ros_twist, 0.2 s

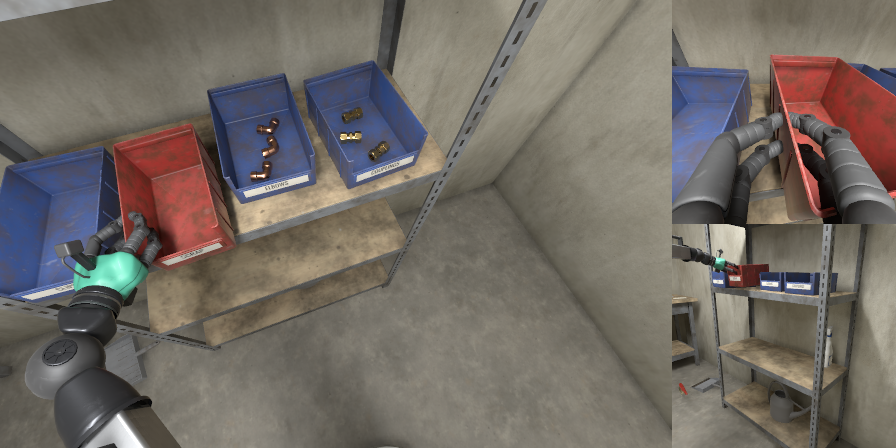R 444 853 613, 78 53 -33, 58 -81 10, 0, tips 18 -6 145, 18 6 146, -18 6 146, -18 -7 145. Camera 380 419 1097, 41 20 -89, 42 -91 -1

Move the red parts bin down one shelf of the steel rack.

twist: {linear: {x: -0.173, y: -0.149, z: 0.006}, angular: {x: 0.01, y: -0.04, z: 0.18}}
gripper: {position: 0.000}
thumb: {thumb_x: 0.000, thumb_y: -0.008, thumb_z: 0.004}
index: {index_x: 0.000, index_y: 0.000, index_z: 0.000}
middle: {middle_x: 0.000, middle_y: 0.000, middle_z: 0.000}
ring: {ring_x: 0.000, ring_y: -0.005, ring_z: 0.005}
